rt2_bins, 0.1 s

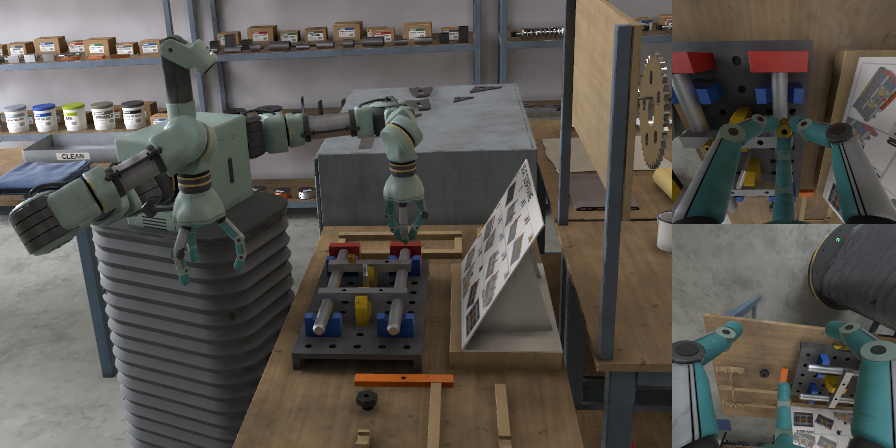R 330 -359 269, 0 0 -100, 4 100 0, 103, tips 0 -60 147, 52 30 146, -51 29 147. L 495 171 150, 0 0 -100, 64 76 0, 12, tips 0 15 146, 12 -7 146, -12 -7 146. Base. Camera 1242 -1465 867, -46 81 -35, 88 47 -7

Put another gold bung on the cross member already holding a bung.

0 128 128 128 128 128 128 69 128 128 128 128 128 128 128 128 128 124 117 127 128 128 128 255 128 128 128 128 128 128 128 128 128 128 128 128
